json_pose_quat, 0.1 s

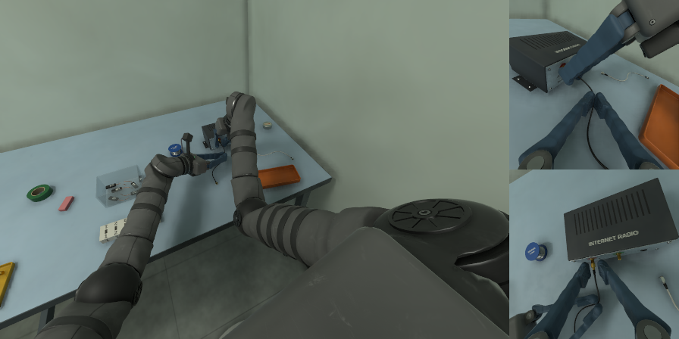R 711 -292 48, 52 14 -84, -12 -97 -23, 15. L 650 -268 27, 21 -89 -40, -95 -29 14, 0. Camera 87 -44 577, 57 -38 -72, -56 -83 0
{"right": {"position": [0.711, -0.292, 0.048], "rotation": [0.096, -0.956, 0.090, -0.263], "gripper": 0.015}, "left": {"position": [0.650, -0.268, 0.027], "rotation": [0.370, 0.696, -0.467, 0.401], "gripper": 0.000}}

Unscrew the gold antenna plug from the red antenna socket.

{"right": {"position": [0.711, -0.292, 0.047], "rotation": [0.284, -0.912, 0.137, -0.264]}}
